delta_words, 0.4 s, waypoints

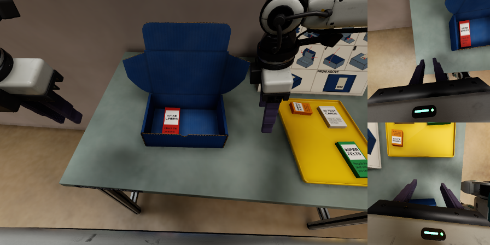R 222 360 288, 25 97 -5, -20 0 -98, 80. L -264 305 238, 1 97 26, 100 0 -2, 28. Base. Head 2 54. Camera 497, 0 81 59, 100 0 0

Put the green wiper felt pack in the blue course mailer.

R right 112 down 2 near 24 cw 39 L right 0 tipaway 0 E500499
